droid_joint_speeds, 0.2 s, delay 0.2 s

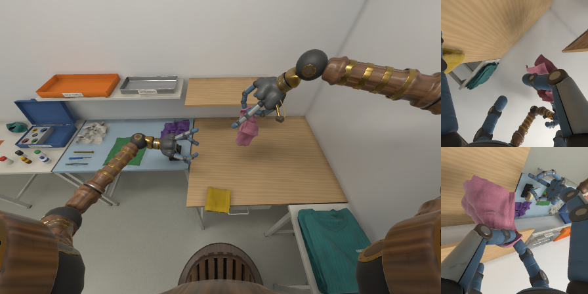R joints 59 94 -88 120 95 -52 -1, 670 -112 1278, 29 54 -79, 38 70 61, 1, tips 0 -11 174, 115 0 177, -3 10 174, -115 0 177. L joints 69 46 -92 87 -59 68 3, 641 135 1030, 3 -97 -26, 100 3 0, 49, tips 0 34 179, 146 0 157, 0 -35 179, -146 0 157. Torso joints 493. Base. Head 0 52. Camera 112 0 1730, 61 0 -79, 0 -100 0

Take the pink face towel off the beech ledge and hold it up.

[0.00, 0.00, 0.00, 0.00, 0.00, 0.00, 0.00, 1.00, 0.000, 0.000, 0.000, 0.000, 0.000, 0.000, 0.000, 0.000, 0.000, 0.000, 0.000, 0.000, 0.00, 0.00, 0.00, 0.00, 0.00, 0.00, 0.00, 0.75, 0.000, 0.000, 0.000, 0.000, 0.000, 0.000, 0.000, 0.000, 0.000, 0.000, 0.000, 0.000, 0.000, 0.000, 0.000, 0.00, 0.00, 0.00]
